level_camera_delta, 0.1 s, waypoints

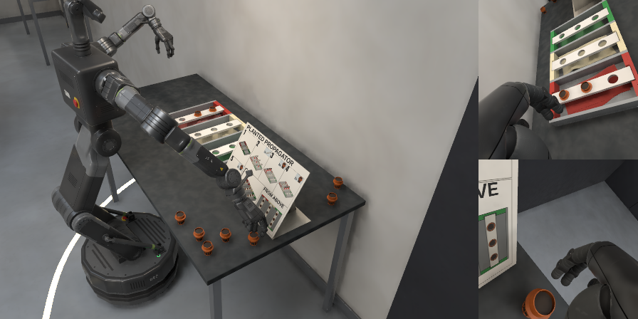R 59 1082 1055, 0 100 0, 80 0 -61, 52, tips 15 13 125, 23 80 126, 6 80 125, -10 41 66, -22 40 59. L -405 823 2118, -1 100 0, -79 0 61, 72, tips 15 -3 124, 24 -90 126, 6 -90 125, -10 -40 66, -21 -39 60. Base. Camera 1157, 0 59 81, 100 -1 0

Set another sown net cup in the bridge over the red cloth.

R499512500500500500500t500500500i500500500r500500500l500500500 L500500501500500499499t500500500i500499500m500499500r500500500l499500500 B501500500
